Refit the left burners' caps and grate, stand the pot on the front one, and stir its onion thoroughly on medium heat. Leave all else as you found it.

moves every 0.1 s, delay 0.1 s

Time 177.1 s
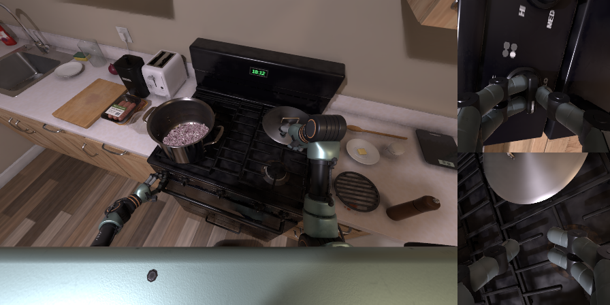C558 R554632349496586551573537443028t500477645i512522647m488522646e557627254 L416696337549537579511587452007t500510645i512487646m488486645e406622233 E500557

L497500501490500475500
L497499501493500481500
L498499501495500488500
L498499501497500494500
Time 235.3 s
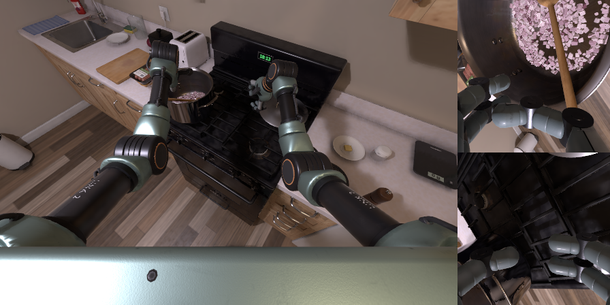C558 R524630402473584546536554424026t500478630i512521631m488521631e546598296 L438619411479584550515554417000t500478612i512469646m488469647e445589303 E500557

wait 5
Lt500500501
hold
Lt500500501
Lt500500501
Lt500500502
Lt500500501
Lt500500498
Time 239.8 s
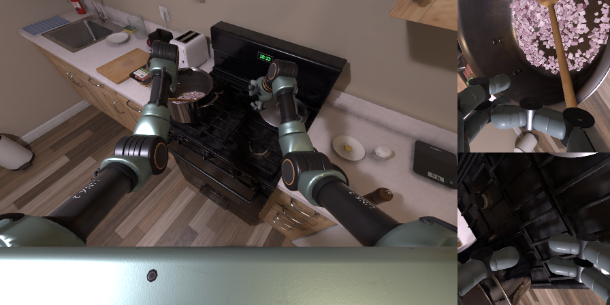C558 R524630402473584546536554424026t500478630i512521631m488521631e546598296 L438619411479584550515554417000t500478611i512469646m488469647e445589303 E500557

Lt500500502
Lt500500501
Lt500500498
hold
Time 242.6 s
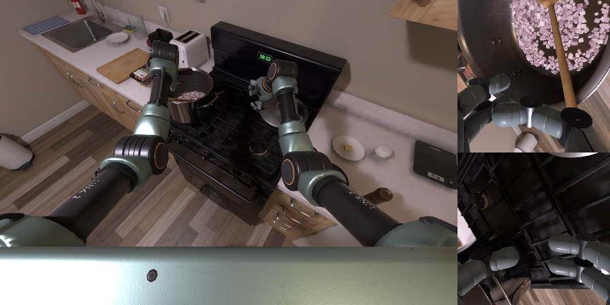C558 R524630402473584546536554424026t500478630i512521631m488521631e546598296 L438619411479584550515554417000t500478612i512469646m488469647e445589303 E500557

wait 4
Lt500500501
hold
Lt500500501
Lt500500501
Lt500500502
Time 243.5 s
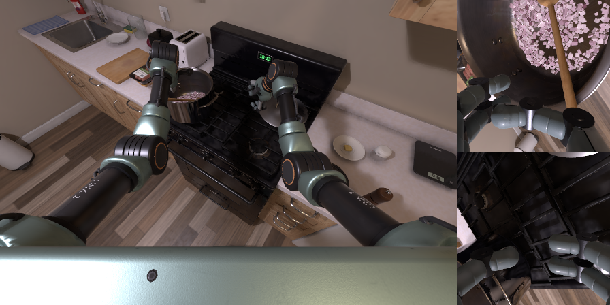C558 R524630402473584546536554424026t500478630i512521631m488521631e546598296 L438619411479584550515554417000t500478612i512469646m488469647e445589303 E500557

Lt500500501
Lt500500498
hold
hold
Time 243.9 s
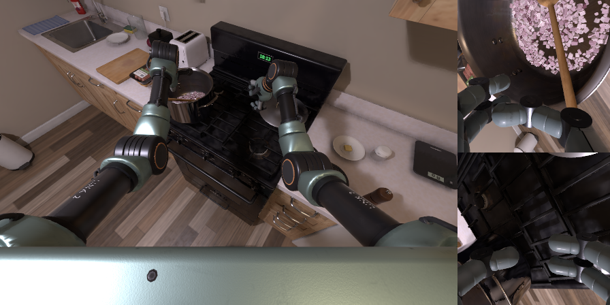C558 R524630402473584546536554424026t500478630i512521631m488521631e546598296 L438619411479584550515554417000t500478612i512469646m488469647e445589303 E500557

hold
hold
hold
Lt500500501
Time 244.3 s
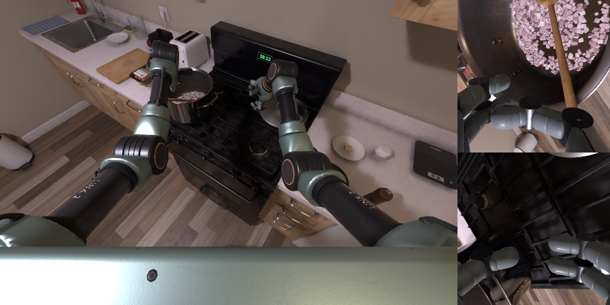C558 R524630402473584546536554424026t500478630i512521631m488521631e546598296 L438619411479584550515554417000t500478611i512469646m488469647e445589303 E500557

hold
Lt500500501
Lt500500502
hold
Lt500500501
Lt500500498
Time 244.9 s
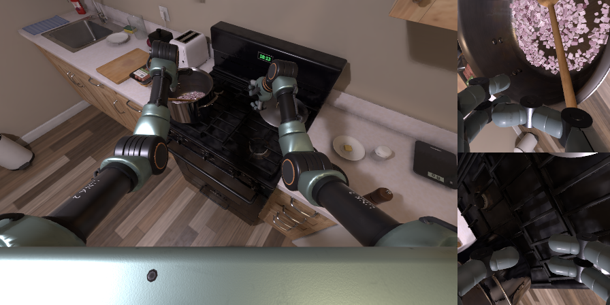C558 R524630402473584546536554424026t500478630i512521631m488521631e546598296 L438619411479584550515554417000t500478612i512469646m488469647e445589303 E500557

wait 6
Lt500500501
hold
Lt500500502
Lt500500502
Lt500500501
Lt500500498
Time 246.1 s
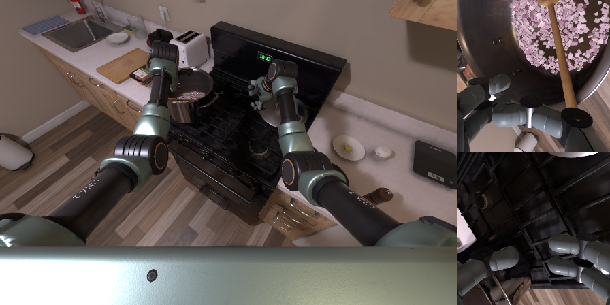C558 R524630402473584546536554424026t500478630i512521631m488521631e546598296 L438619411479584550515554417000t500478613i512469646m488469647e445589303 E500557

hold
L500497498t500515518i500510501m500509500
L501491496t500549533i500502500m500502500
L502483493t500545528
L504474489500500499500t500533514
L505467486500499498500t500515503i500499500
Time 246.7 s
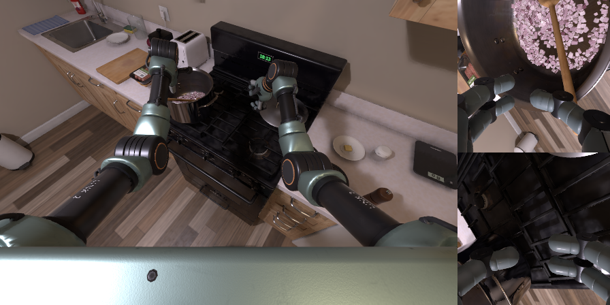C558 R524630402473584546536554424026t500478630i512521631m488521631e546598296 L438616410479584550515554417025t500514642i512472646m488472647e446589303 E500557

L505465484501496495500t500507501
L503471483501493490500
L499484483502488483500t500502500
L496496483502484478500
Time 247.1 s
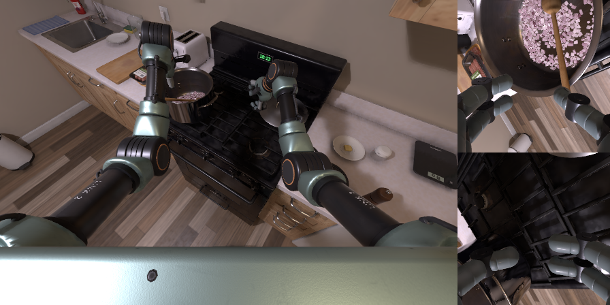C558 R524630402473584546536554424026t500478630i512521631m488521631e545598297 L440604404483585550523553419041t500529645i512471646m488471647e446590303 E500557

L496502482502482475500
L496502481502482475500
L496502480501482476500
L497502479500481476500
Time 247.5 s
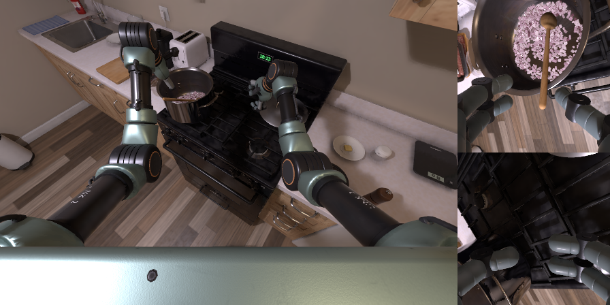C558 R524630402473584546536554424026t500478630i512521631m488521631e546598296 L439603397499586551557542430042t500530646i512471646m488471647e439595299 E500557

L497502478499481476500
L496504478498481476500
L496505476497480476500
L496506476497481477500
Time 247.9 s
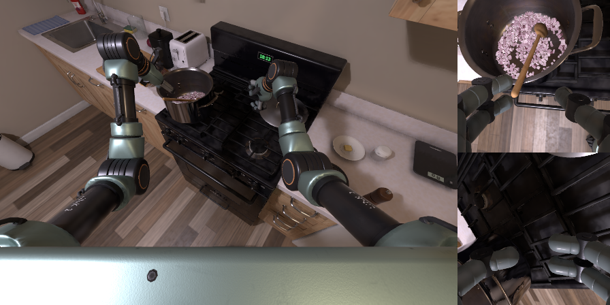C558 R524630402473584546536554424026t500478630i512521631m488521631e545598297 L438605389514584552585517449042t500530646i512471646m488471647e430602294 E500557

L496507474496480477500
L496508474495480477500
L498509474494480477500
L498511474493480478500
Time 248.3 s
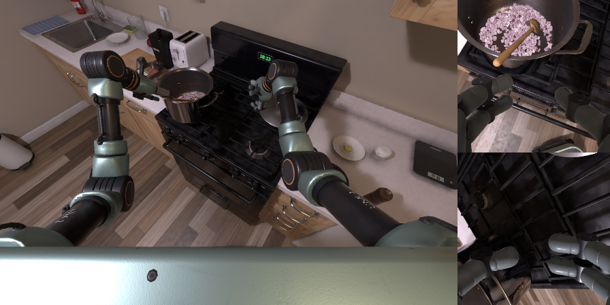C558 R524630402473584546536554424026t500478630i512521631m488521631e546598297 L436608379526581553596485475042t500530646i512471646m488471647e420609284 E500557

L499512474492480478500
L499512475492480479500
L500512475492480479500
L500513475491480478500
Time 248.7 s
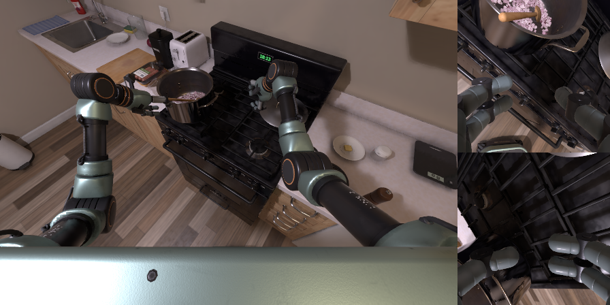C558 R524630402473584546536554424026t500478630i512521631m488521631e546598297 L436613369535577554589455505042t500530646i512471646m488471647e409613272 E500557

L501512475490481478500
L501512477490481479500
L501512478490482480500
L501510481491484483500
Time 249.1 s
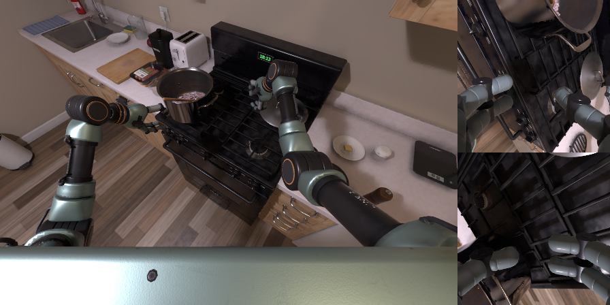C558 R524630402473584546536554424026t500478630i512521631m488521631e546598297 L436618359543572555566434535042t500530646i512471646m488471647e399614258 E500557

L501507486493488488500
L502504491496493492500
L502501496498497496500
L501500498
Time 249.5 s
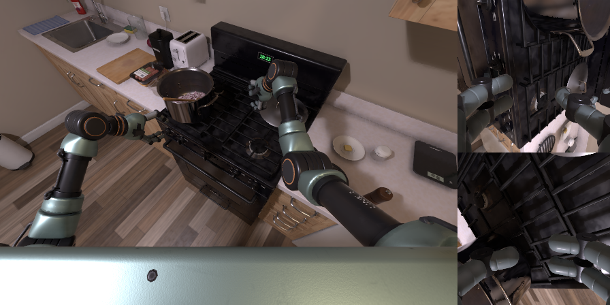C558 R524630402473584546536554424026t500478630i512521631m488521631e546598297 L436622354546569556545428552042t500530646i512471646m488471647e393613250 E500557

hold
hold
R501497498 L501497499
R501492498e500492501 L501492498e502494501
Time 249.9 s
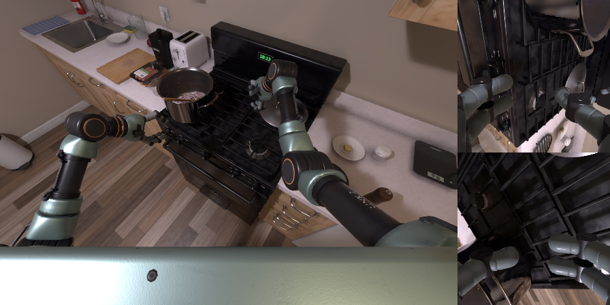C558 R524630402473584546536554424026t500478630i512521631m488521631e546597297 L436622354547569555544427553042t500530646i512471646m488471647e393613250 E500557

R501484498e500483501 L501484498e502486501
R501477499e500476502 L501477499e502479501
R501476498e500476502 L501476499e502479502
R501479498e500478501 L501479499e503481501
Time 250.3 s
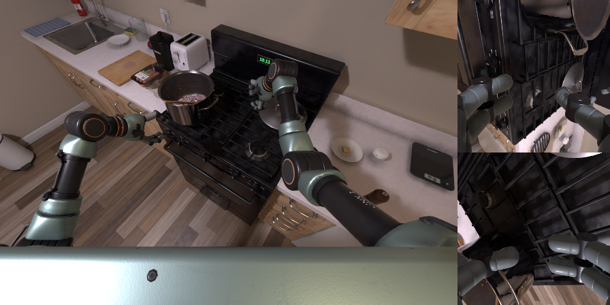C558 R524630402473584546536554424026t500478630i512521631m488521631e546596297 L437622354547569555544427553042t500530646i512471646m488471647e393612250 E500557

R501488499e500485501 L500488498e502488500
R501496499
L501499499
hold
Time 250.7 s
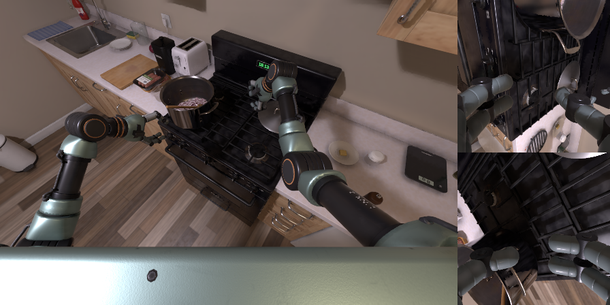C558 R524630402473584546536553424026t500478630i512521631m488521631e546598297 L436622354547569555544428553042t500530646i512471646m488471647e393613250 E500557

L501498499
hold
B504502500
B515508499
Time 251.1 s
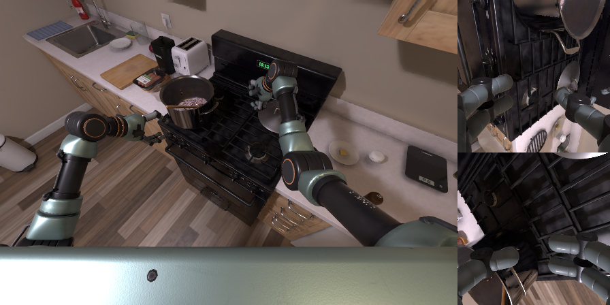C558 R524630402473584546536554424026t500478630i512521631m488521631e546598297 L436622354547569555544428553042t500530646i512471646m488471647e393613249 E500557

B529517497
B541524496
B549529495
B551529496
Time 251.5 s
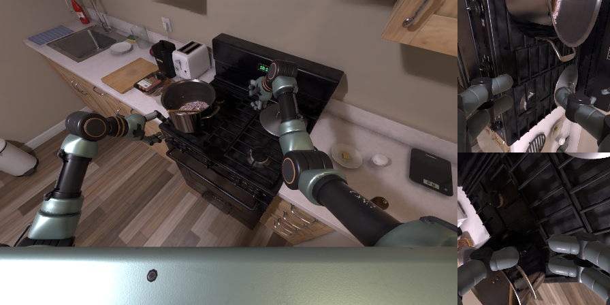C557 R523629403473584547536554424026t500478630i512521631m488521631e543597303 L436622355546569556544427553042t500530646i512471646m488471647e390614255 E500557

B547527496
B537521497
B524514497
hold
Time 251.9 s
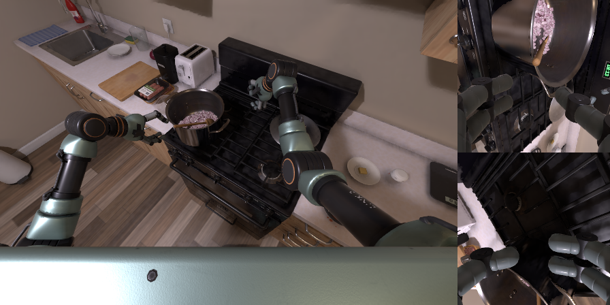C558 R525631401473585546536553423026t500478630i512521631m488521631e548597293 L437623353547569555543428554042t500530646i512471646m488471647e395613246 E500557

hold
hold
hold
hold
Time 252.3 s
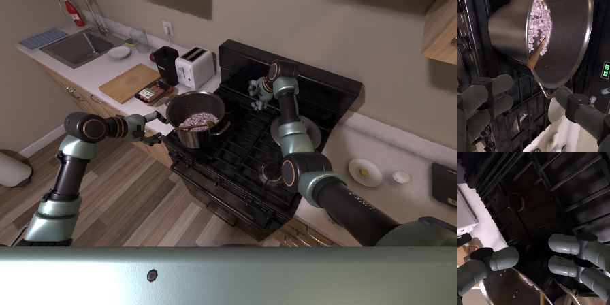C558 R524629402473584547536554424026t500478630i512521631m488521631e545598298 L436621354547569556544427553042t500530646i512471646m488471647e392613251 E500557

hold
hold
hold
hold
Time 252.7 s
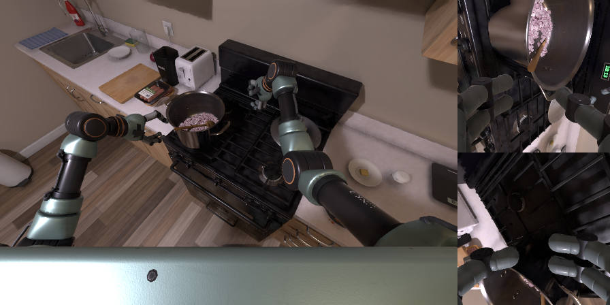C558 R524630402473584546536553424026t500478630i512521631m488521631e546597296 L437623354547569555544428553042t500530646i512471646m488471647e393613249 E500557

hold
hold
hold
hold
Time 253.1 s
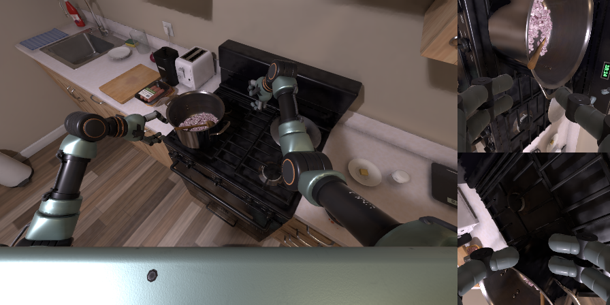C558 R524630402473584546536554424026t500478630i512521631m488521631e546598298 L436622354547569555544427553042t500530646i512471646m488471647e393613250 E500557

hold
hold
hold
hold
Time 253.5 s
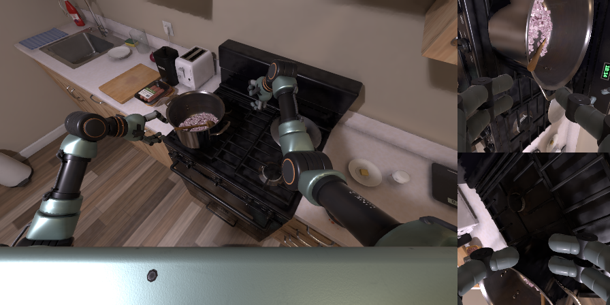C558 R524630402473584546536553424026t500478630i512521631m488521631e546598297 L436622354547569555544428553042t500530646i512471646m488471647e393613249 E500557

hold
hold
hold
hold
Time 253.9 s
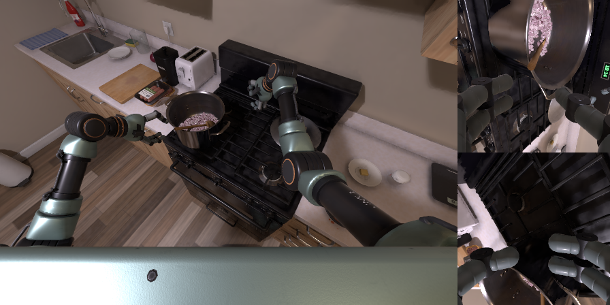C558 R524630402473584546536554424026t500478630i512521631m488521631e546598297 L436622354547569555544428553042t500530646i512471646m488471647e393613250 E500557

hold
hold
hold
hold
hold
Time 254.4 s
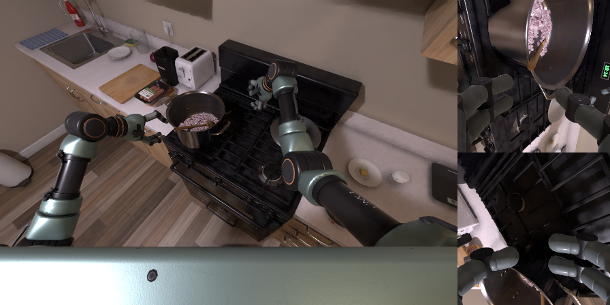C558 R524630402473584546536554424026t500478630i512521631m488521631e546598297 L436622354547569555544427553042t500530646i512471646m488471647e393613250 E500557

hold
L503501501
L505503504
L508506509500499501500
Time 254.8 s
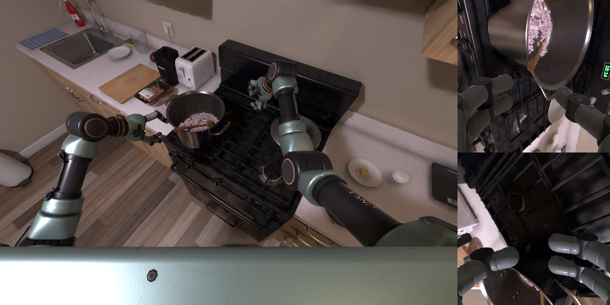C558 R524630402473584546536554424026t500478630i512521631m488521631e546598297 L437623355547569555544428553042t500530646i512471646m488471647e395614250 E500557

L510509514
L513512517499499501500
L513512517499499501500
L512511515
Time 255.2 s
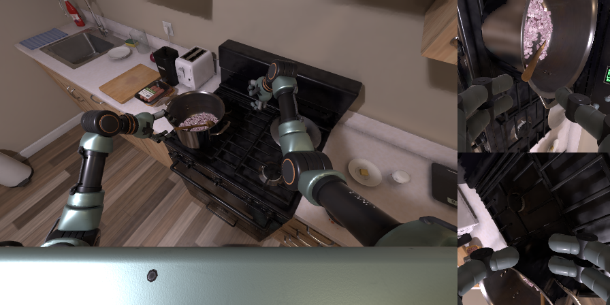C558 R524630402473584546536554424026t500478630i512521631m488521631e546598297 L441628361545570555544429555042t500530646i512471646m488471647e407619256 E500557

L511509512500499501500
L510508510
L510507510
L509505510
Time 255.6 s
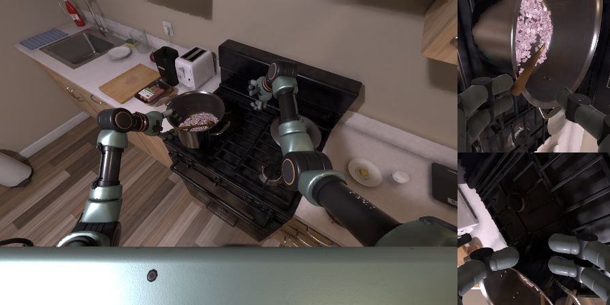C558 R524630402473584546536554424026t500478630i512521631m488521631e546598297 L445632366544570555544429555042t500530646i512471646m488471647e414621259 E500557

L509501510499500501500
L508497510498500502500
L509493509497500503500
L508492508496500503500
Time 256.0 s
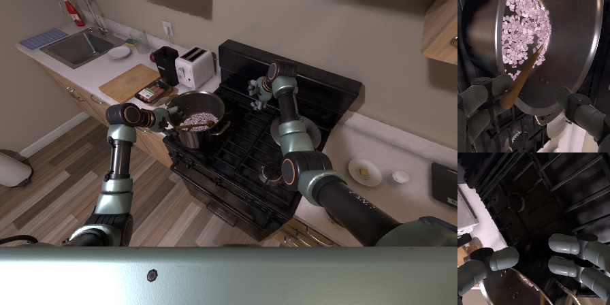C558 R524630402473584546536554424026t500478630i512521631m488521631e546598297 L449632371543573553546432557042t500530646i512471646m488471647e422620266 E500557

L509491508496500504500
L510492511495500504500
L512492513495500504500
L513495515494499505500
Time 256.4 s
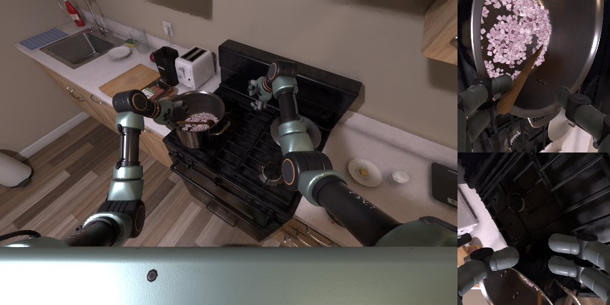C558 R524630402473584546536554424026t500478630i512521631m488521631e546598297 L452629375540578549549437561042t500530646i512471646m488471647e427618273 E500557

L514498515495499505500
L514500515495500504500
L514502515496500504500
L513504515496500504500
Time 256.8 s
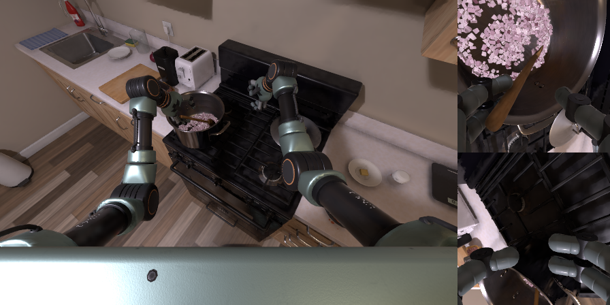C558 R524630402473584546536554424026t500478630i512521631m488521631e546598297 L458630382534584542552446566042t500530646i512471646m488471647e438612284 E500557

L513505514496500503500
L510503511497500502500
L507502506
L502501502500500501500
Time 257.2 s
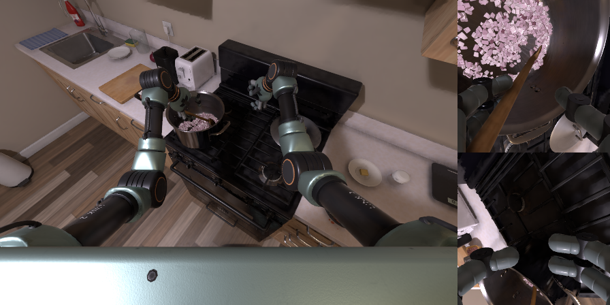C558 R524630402473584546536554424026t500478630i512521631m488521631e545598296 L462632387531587538554450568042t500530646i512471646m488471647e442607289 E500557

hold
hold
hold
hold
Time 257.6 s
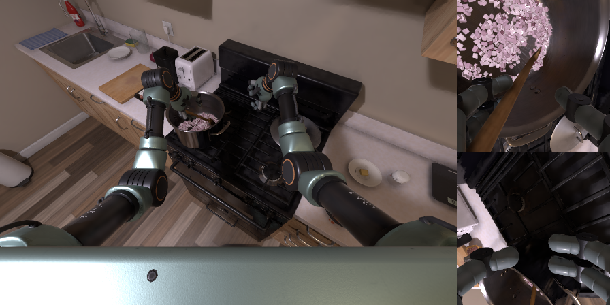C558 R524630402473584546536554424026t500478630i512521631m488521631e546598297 L462632388531587539555451568042t500530646i512471646m488471647e443607289 E500557

hold
hold
hold
hold
